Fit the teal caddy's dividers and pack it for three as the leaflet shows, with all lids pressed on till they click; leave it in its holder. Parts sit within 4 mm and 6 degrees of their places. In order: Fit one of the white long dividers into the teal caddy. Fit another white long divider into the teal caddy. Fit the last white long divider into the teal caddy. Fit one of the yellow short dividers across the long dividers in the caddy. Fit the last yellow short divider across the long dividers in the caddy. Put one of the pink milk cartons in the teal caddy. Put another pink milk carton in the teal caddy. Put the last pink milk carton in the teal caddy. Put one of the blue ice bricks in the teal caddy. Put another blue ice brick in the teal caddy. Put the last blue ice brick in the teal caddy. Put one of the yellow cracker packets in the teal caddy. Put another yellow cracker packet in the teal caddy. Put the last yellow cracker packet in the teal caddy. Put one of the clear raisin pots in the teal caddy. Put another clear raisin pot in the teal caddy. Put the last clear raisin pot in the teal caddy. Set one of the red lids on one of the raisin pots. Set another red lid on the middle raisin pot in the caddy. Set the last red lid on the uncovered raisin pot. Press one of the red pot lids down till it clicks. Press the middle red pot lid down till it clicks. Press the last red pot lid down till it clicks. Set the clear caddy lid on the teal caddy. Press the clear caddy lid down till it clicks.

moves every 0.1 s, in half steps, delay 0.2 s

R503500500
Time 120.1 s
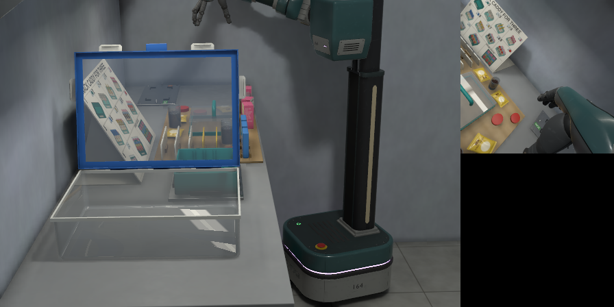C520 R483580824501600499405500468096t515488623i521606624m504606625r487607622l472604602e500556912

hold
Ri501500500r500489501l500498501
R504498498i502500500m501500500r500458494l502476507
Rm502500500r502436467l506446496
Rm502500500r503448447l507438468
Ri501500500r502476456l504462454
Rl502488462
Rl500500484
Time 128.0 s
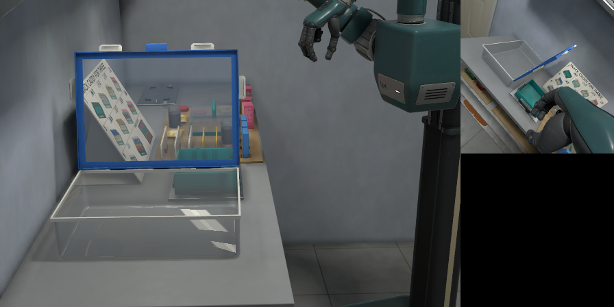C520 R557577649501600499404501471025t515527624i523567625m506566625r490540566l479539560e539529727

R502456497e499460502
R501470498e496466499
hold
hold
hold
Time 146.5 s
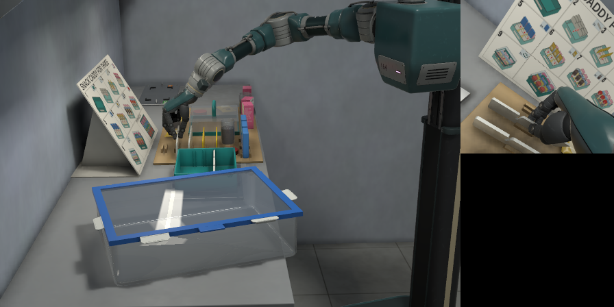C520 R458646711500600499400500498000t515538625i524552626m507553626r490540561l479540555e541578768

R517410460r500501497l500501498
R527430430502500501500t503521492m498490495l500501498
R535456409503500502500
R539480397504500501500r500501498l500501498e461494449
R540490395504500501500
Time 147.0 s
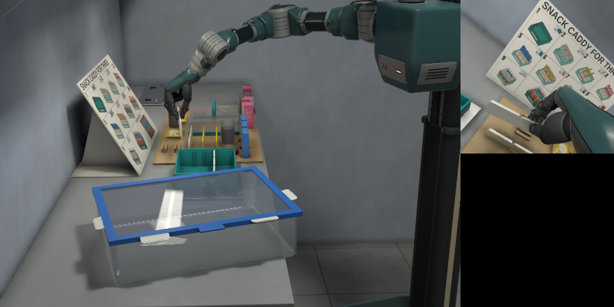C520 R462629701499600500400499499000t515539625i525552626m506554626r490541558l478541553e540573767

R540494395
R541494394502498501500r500502499
R543496395503498502500e463502423
R543496395e465498417
R540496395503500502500
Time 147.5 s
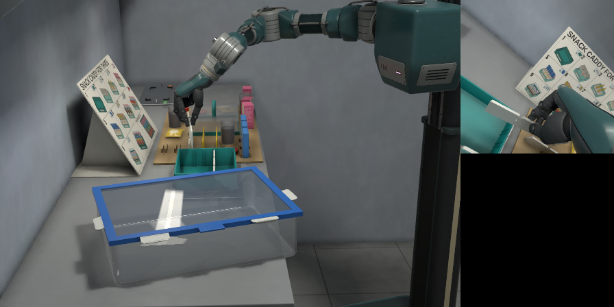C520 R472627673498600503400498498000t514539625i525551626m505554626r490543556l478542551e529573752

R538498401
R530506425502500501500
R519514454
R511514478
R506508492
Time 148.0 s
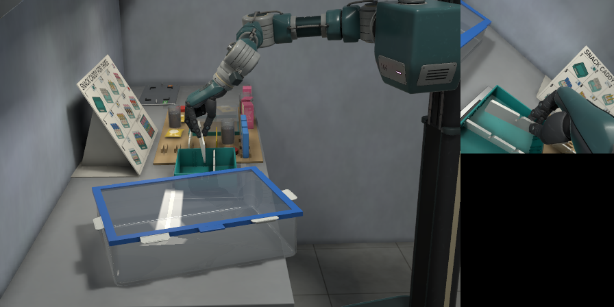C520 R480628650497600505400497498000t514539625i525551626m505554626r490543556l478542551e522574731

R504502495
hold
hold
hold
R503498500502508501500
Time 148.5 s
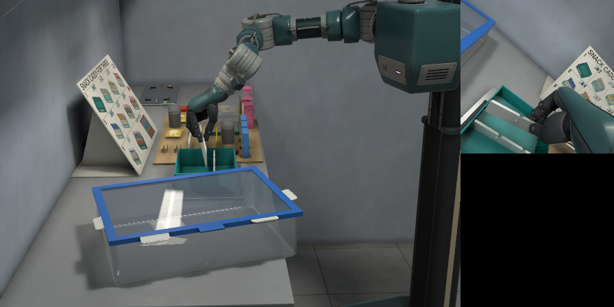C520 R481630648497600505400497498000t514539625i525551626m505554626r490543556l478542551e522575728

R503498500500516503500t504522491i496488495m500490495
R501500498499514502500
R501500498500508500500e499498492
Re499494494
hold
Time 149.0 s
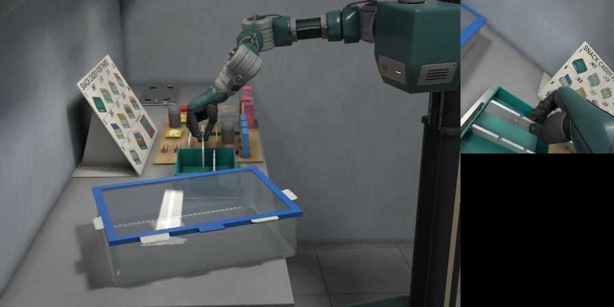C520 R481630648497600505400496506000t515539625i525551626m506554626r490543556l478542551e521576726

hold
hold
R504504498
R504510498502502501500
R504518498
R504520498t505522492
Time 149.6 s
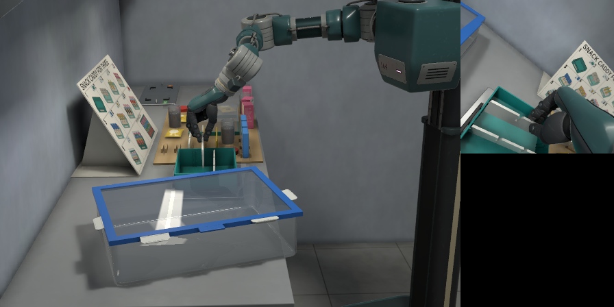C520 R481630648497600506400496507000t515539625i525551626m506554626r490543556l478542551e521575725

R502516497
R502508494499500502500
R502506497497500500500
R504510501496500499500
R502516504493500500500
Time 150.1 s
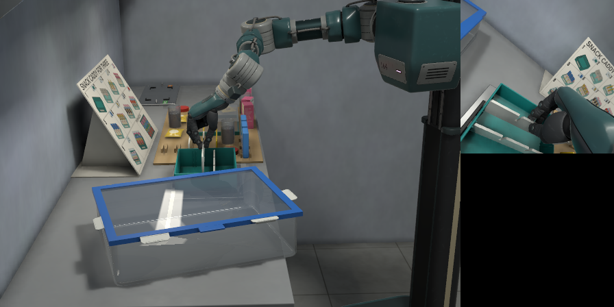C520 R481634647496600506400496508000t515539625i525551626m506554626r490543556l478542551e521578724

R502522504492500501500
R503528502
R503532500
R502534497t505522491i495487494e501512496
R501532498
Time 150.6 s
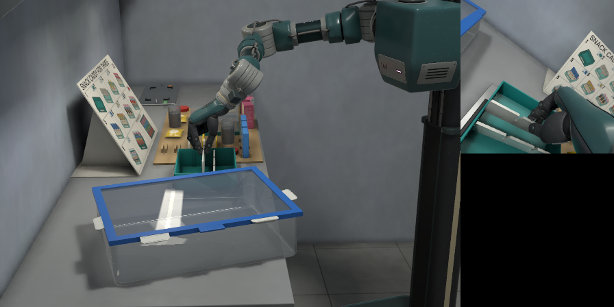C520 R481639648496600501400496508000t515539625i525551626m506554626r490543556l478542551e522581727

R503522500
R503514500i498488495
hold
hold
hold
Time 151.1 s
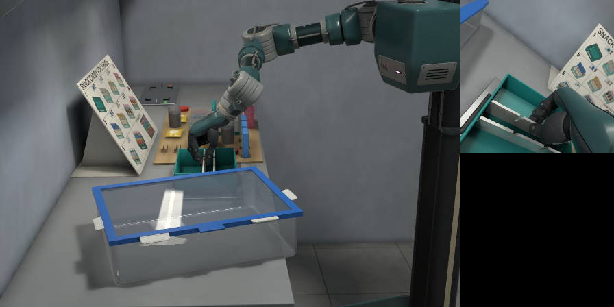C520 R481647648496600501400496508000t514539625i522552626m506554626r490543556l478542551e523584726

R503500500t503511497i499494498m500495498
Rt499500500i499500500m500499500
Rt500499500i500501500m500501500
Rt500499500i499501500m500502500
Rt500498499i500502499m500502499
Rt500498500i500503500m500503500
Rt501493499i500508499m500506499r500498504l500499503
Rt501496500i500507500m500504500
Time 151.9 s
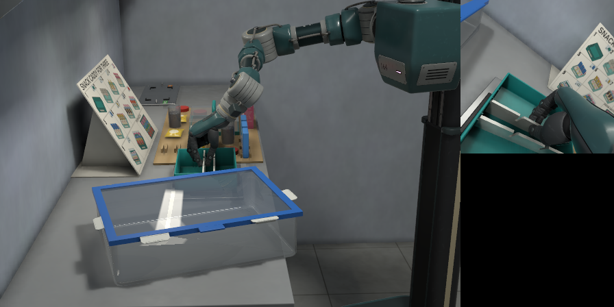C520 R481647648496600501400496508004t514537625i523554626m506556626r490543556l478542551e523584726

Ri501504500r500498507l501498506
Ri501501500r500500504l500499503
Rr500500504l500500503
Rl500500502
Rr500500502
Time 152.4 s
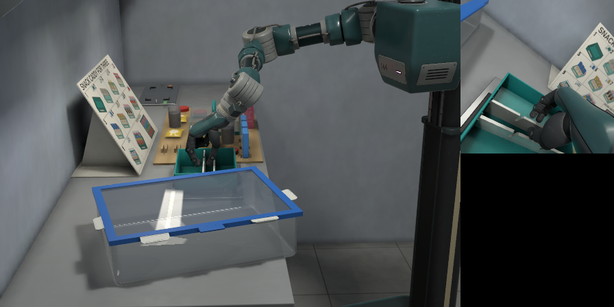C520 R481647648496600501400496508014t515532625i524561626m506561626r490541562l478540556e523584726

Rr500500502
Rl501500501
R503484500t500496500i500505500m500505500r500499501
R502460501t500495500i500506500m500506500
R497450528500498500500l500499501
R487462568498496499500e510472570
R480482600500496497500
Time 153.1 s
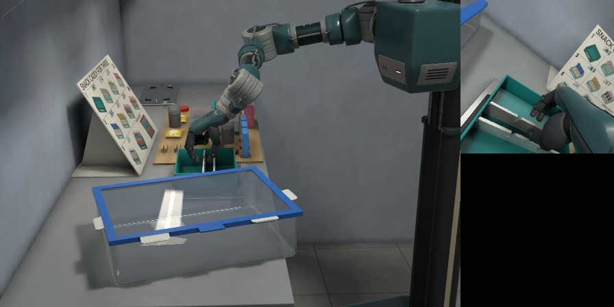C520 R481644648496600501400496508020t515529625i524565625m506565626r490541566l479540559e522583727

R478492611500496497500
R479498609500494497500
R477498608e542488591
R477498608500496497500e544482582
R479498609500496497500e547482577
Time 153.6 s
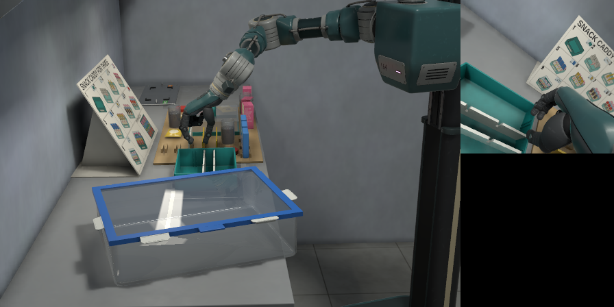C520 R476638672498600500400498504025t515527625i524567625m506567626r490540566l479539560e529578749

R479500612500494497500
R478498611
R481504593500496500500
R490514560
R496516532500498500500
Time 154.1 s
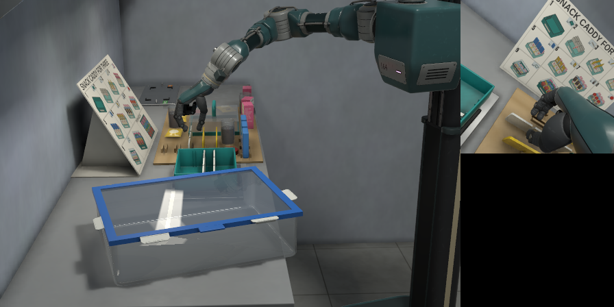C520 R470638702500600499400500500025t515527625i524567625m506567626r490540566l479539560e542574769

R499510514
R501504506
hold
R503500500
hold
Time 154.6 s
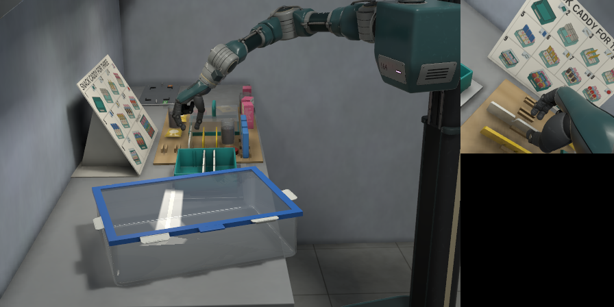C520 R468641711500600499400500498025t515527625i524567625m506567626r490540566l479539560e546575774

hold
R503510500t500508500i500495500m500494500
R503522500
R503528500i500495500m500494500
R501524498t500506499i500495500m500494499
R504518498t500506500i500495500m500494500
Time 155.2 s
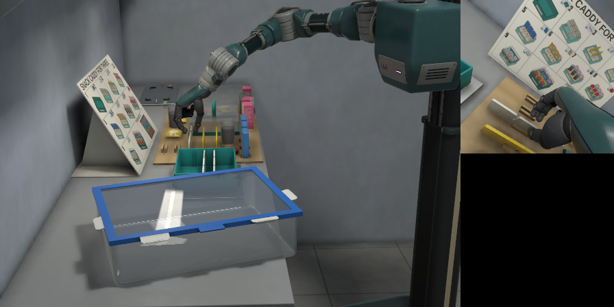C520 R468645712500600499400500498013t515534625i524562625m506561626r490540566l479539560e546576773

R504510498t500505500i500495500m500494500
Rt500504500i500494500m500495500
Rt500501500i500494500m500499500
Ri500494499m500500499
Rt500507498i499499499m500497498
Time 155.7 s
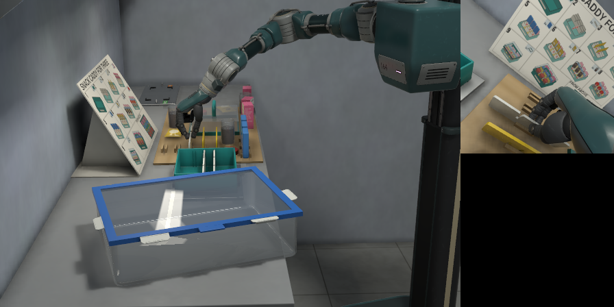C520 R468648712500600499400500498002t515539625i524556626m507555626r490540566l479539560e546577773

Rt501512496i499498498m499495498r500500497l501501498
hold
Rt501510497l501500497
Rt501508498i499496499m500494498r500500497l500500498
R501496498t501510496i499495498m500493497l500500498
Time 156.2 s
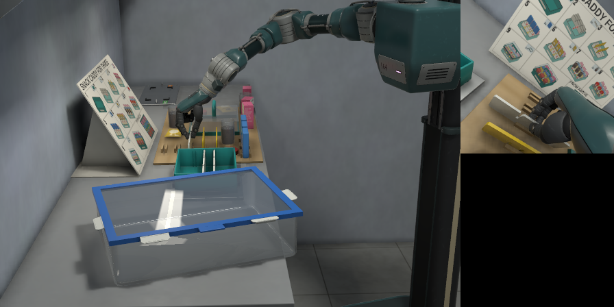C520 R468648712500600499400500498000t515540625i524555625m506555626r490540563l479540557e546577773

R501474498t502516494i498492497m500491496r500500497l500500498
R501448496t502520492i498491497m499490495r500500497l500501498e500480503
R504422481i498491497l500501498e496472499
R507414463r499501498l500501498e489476492
R509430434503500500500r499501498l500501498e470482470
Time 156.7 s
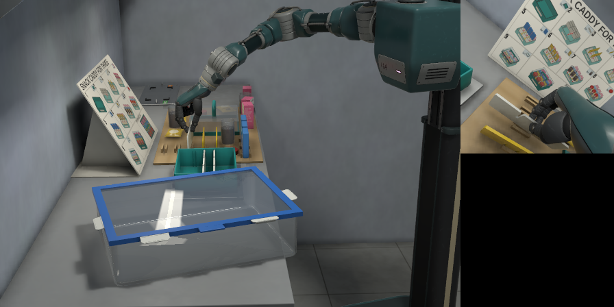C520 R468639710500600499400500499000t515541624i524555626m506554626r491540559l479540554e546574774

R510454410504500501500
R510476396503500502500
R513488392503500502500r500501499l500501499
R514494394
R515496392503500502500e454498421
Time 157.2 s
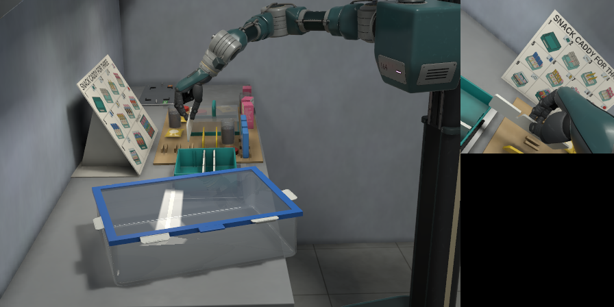C520 R470628688499600502400499498000t515540625i524554625m506554626r490541557l478541552e535572761

R515496392m499490494r500502499
R515494392503498502500
R514496394503498502500
R515498399e474500408
R510506426500500503500
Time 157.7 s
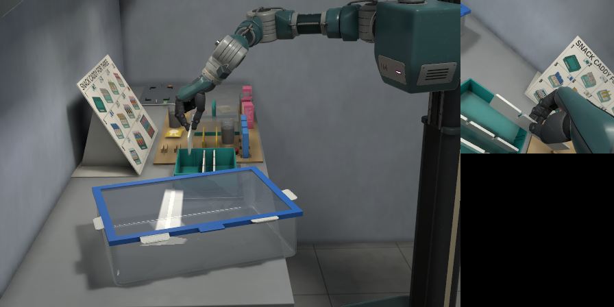C520 R473627662498600504400498498000t515540625i524554625m505554625r490543556l478542551e525572742

R508512456
R504514481
R504508491
R504502495
hold
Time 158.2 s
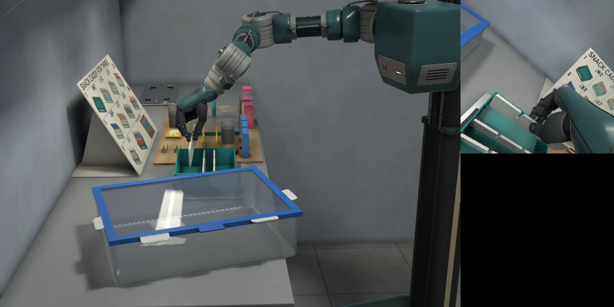C520 R474630648497600504400497498000t515540625i524554625m505554625r490543556l478542551e521574727

hold
hold
R501498498501496498500
R501496496501494498500
R501496496501494498500
hold
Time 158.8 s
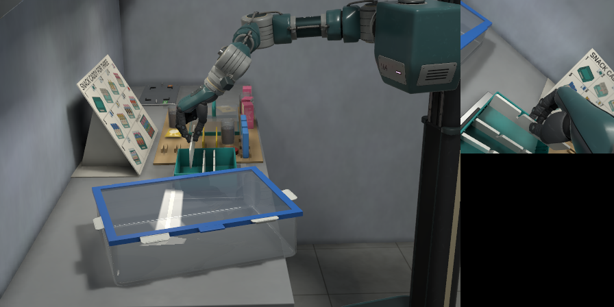C520 R474630647497600505400497496000t515540625i524554625m505554625r490543556l478542551e521574727

hold
R504504498
R504510498497500500500
R504518498
R502520497
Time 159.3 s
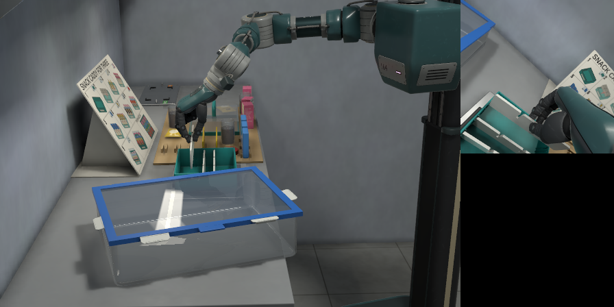C520 R474630647498600505400498494000t515540625i524554625m505554625r490543556l478542551e521574727

R502516497
R502508494
R504506495498498499500
R504512498496498499500
R504518501493500500500
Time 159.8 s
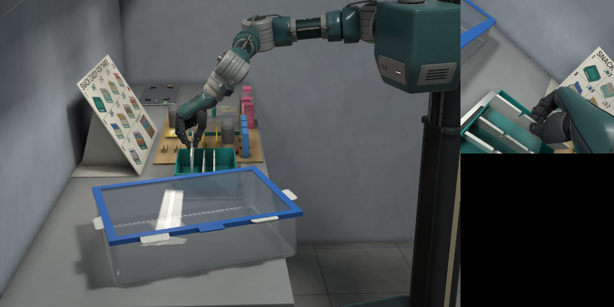C520 R474634647498600504400498494000t514540624i524554625m505554625r490543556l478542551e521576727

R506524502493500500500
R506530499
R504534495
R505540494e502516494
R506550495e502518494
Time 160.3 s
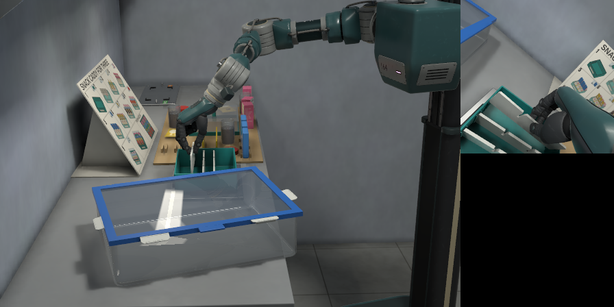C520 R474639648497600499400497494000t514540624i524554625m505553624r490543556l478542551e522580729

R505544496e502516497
R506536499
hold
R506524499500500497500m500491497
hold
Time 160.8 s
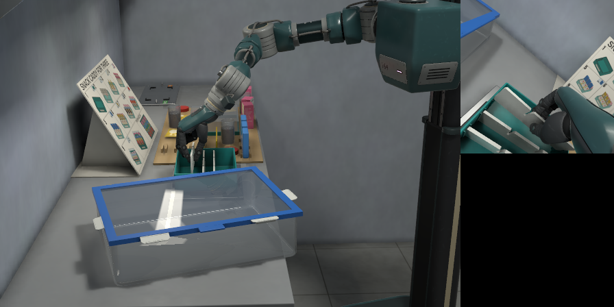C520 R474644647497600499400497494000t514540624i524554625m505553624r490543556l478542551e522582728

hold
R506500502
R504478501
R504454501
R504434501
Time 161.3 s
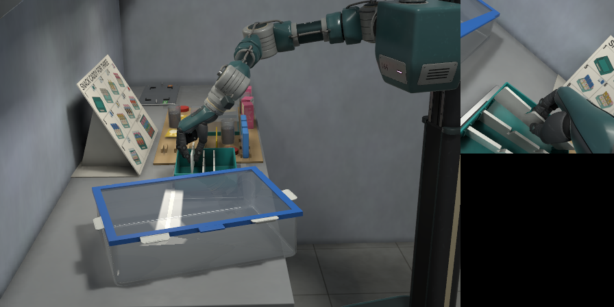C520 R474643647499600499400499494000t514540625i524554626m506554625r490543556l478542551e522581728

R506440499e496466502
R503458500e497474500
R501476498
R501486498
hold
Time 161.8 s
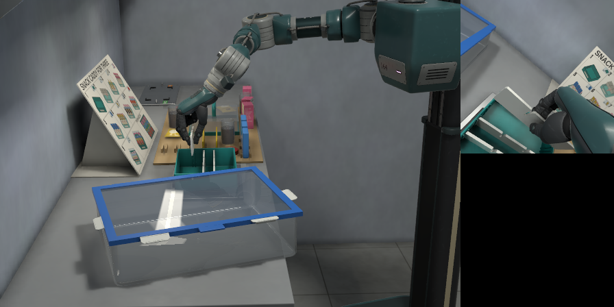C520 R474631647498600499400498494000t514540625i524554626m506554625r490543556l478542551e522575730

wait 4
R503500500
hold
hold
R501504498506500502500
R502508497510500503500
R502514494518500503500
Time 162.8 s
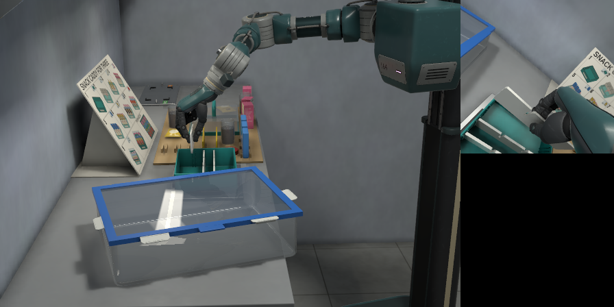C520 R474630647498600499400498494000t514540625i524554626m506554625r490543556l478542551e522574730

R502516494522500504500
R502518494522502504500
R502514497518502503500
R502510497513500502500t502520492m500489494
R501506498508500503500
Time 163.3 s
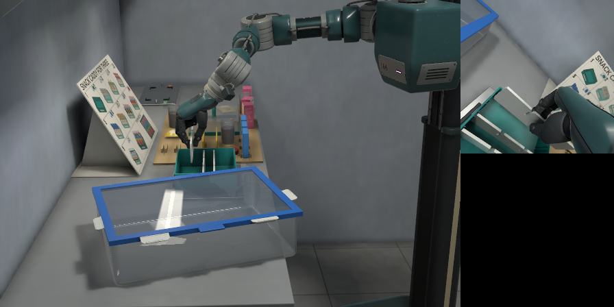C520 R474634647496599514400497494000t514540625i524554626m506554625r490543556l478542551e521575722

hold
hold
hold
R506506499
R507510498
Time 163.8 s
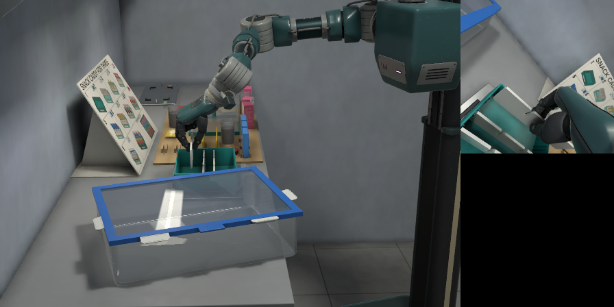C520 R474636647495598520400496494000t514540625i524554625m508554625r490543556l478542551e521575719

R507514498
R504512498
hold
hold
hold
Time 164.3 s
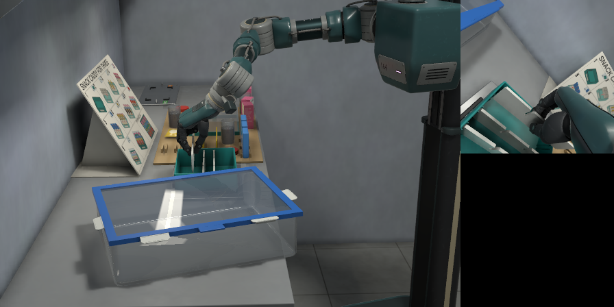C520 R475639647495598520400496494000t514540625i524554625m508554625r490543556l478542551e521577719

hold
R501502498500500497500
R500504500500502497500
R501504498
R502504497
hold
R504504495
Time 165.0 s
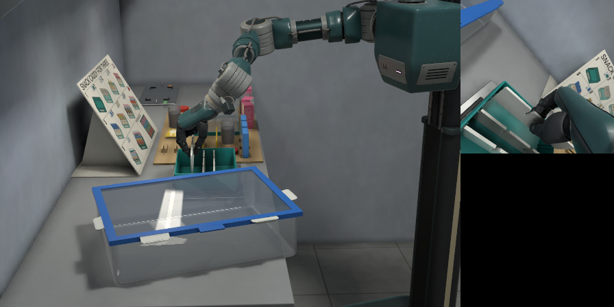C520 R474639647496598520400497495000t514540625i524554625m508554625r490543556l478542551e521577718

hold
R502504497
hold
hold
Rt503520493i498493497m498488494
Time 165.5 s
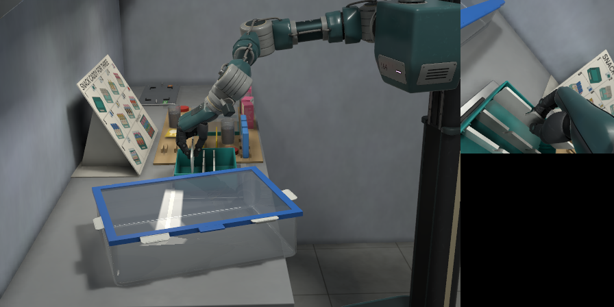C520 R474641646496598520400497495000t514540625i524554625m508554625r490543556l478542551e521578718

hold
hold
hold
R503500500497500500500
R503504500494498501500
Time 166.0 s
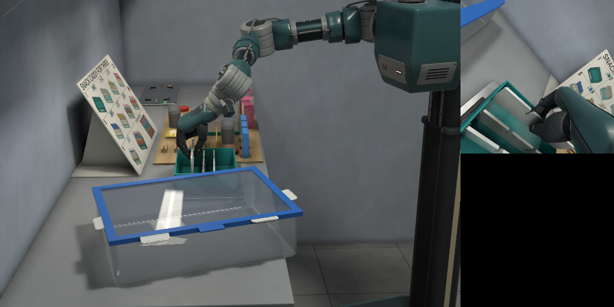C520 R474641646496598520400497495000t515540625i524554625m508554625r490543556l478542551e521578718

R503510500493498500500
R502512501493500500500
R502514501t502520492m497488493e501504506
R503514500
R502512497499500502500
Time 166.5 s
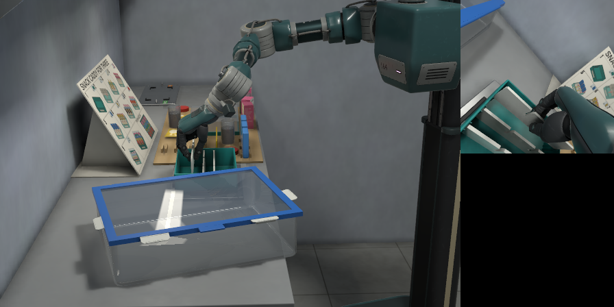C520 R474643647496599515400497494000t515540625i523554625m508554625r490543556l478542551e521579720

R501510498
hold
R504502498
hold
Ri499494498m497487493
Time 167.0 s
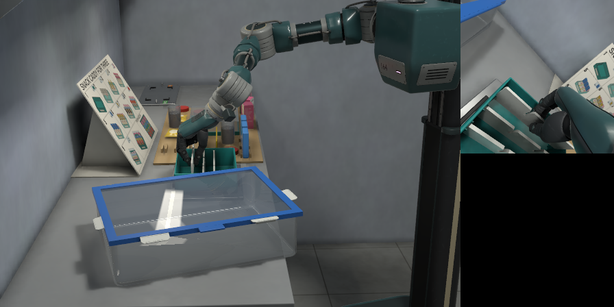C520 R474646647496599514400496494000t514540625i523554625m508553625r490543556l478542551e521580720

hold
R501502498504500498500
R500506500506500495500m501489494
R501508498
R502506501
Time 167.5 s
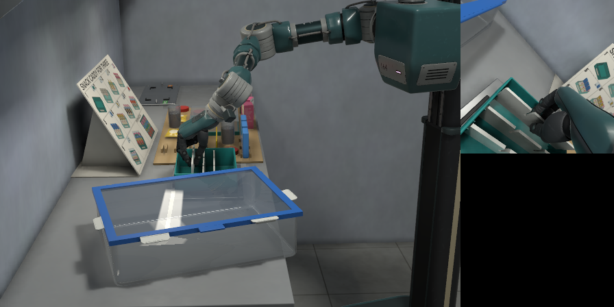C520 R474646646496599515400497494000t513540625i524555625m503553625r490543556l478542551e521581720

R503502500
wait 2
Rt501510497i499497499m500494497
Rt500501500i500500501m500499500
Rt500499500i500501500m500501500
Rt500499500i500502500m500502500
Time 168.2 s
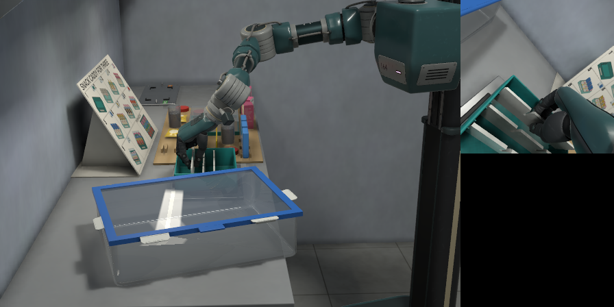C520 R474648646498599517400499494000t514539625i524555626m505554626r490543556l478542551e521581719

Rt500499499i500502499m500502499
Rt500498500i500503500m500503500
Rt500493500i500505500m500506500r500498504l501498502
Rt501495500i500503500m501505500r500499503l500499503
Rm501502500r500498507l501498505
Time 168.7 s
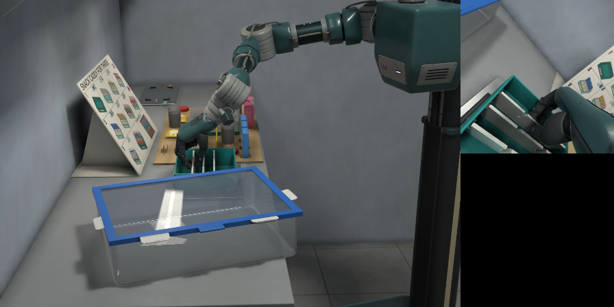C520 R474648647498599517400499494006t514537625i524558626m505557625r490543556l478542551e521581719

Rr500500504l500499503
Rr500500504
R503500500r500500502l500500502
Rr500500502
hold
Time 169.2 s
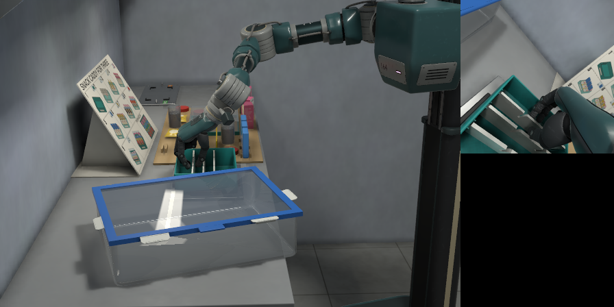C520 R474648647498599517400499494013t515533625i524560626m506561625r490542563l478540556e521581719

Rr500499501l500500502
Rr500499501
Rr500499501
R503486500t500495500i500505500m500505500l501499501
R502466501t500492499i500506500m500506500r500500501
R502454521
R504460555497502500500t500497500e505476564
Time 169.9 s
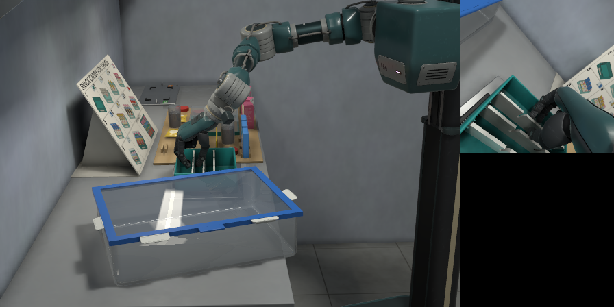C520 R474646647498599517400499494017t515531625i524563626m506563625r490540565l478539560e521581719

R506474586494502498500e512480588
R505488601494502498500e520488600
R505498604494502498500e529498601
R505498601494500498500e536496599
R507500602494502498500e543494599
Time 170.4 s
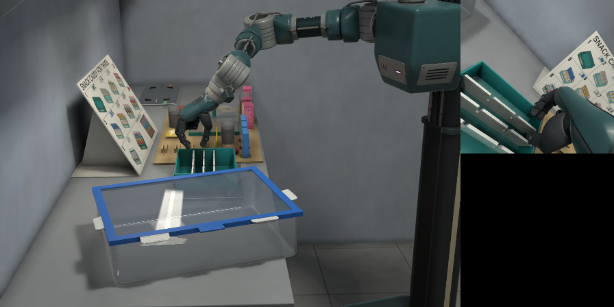C520 R475639668499599512400499495025t515526625i524566626m506567626r490540566l479539560e525576742

R507500602493502500500e548492593
R505498604493502500500
R505498604494502498500
R508498603494502498500
R508498603493502500500
